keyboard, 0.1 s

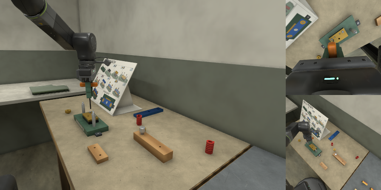R -234 207 707, 0 100 0, 9 0 -100, 16. Base. Camera 342, 1 28 96, 100 -2 0

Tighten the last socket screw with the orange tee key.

> d2 r1 s3 q11 x16
